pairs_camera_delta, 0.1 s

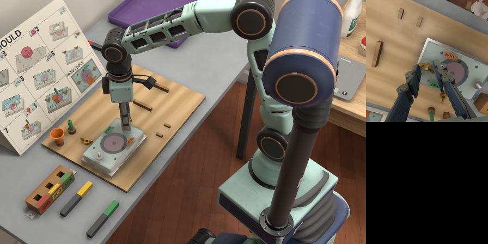R -167 -6 1386, -1 66 75, 10 75 -65, 30. Base. Camera 1124, 1 -66 -75

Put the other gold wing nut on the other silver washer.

position x=-5 y=-15 z=-20 rotation rx=+0.0 ry=+0.3 rz=+0.4 | base forward=+0 left=+0 turn_left=+0.0
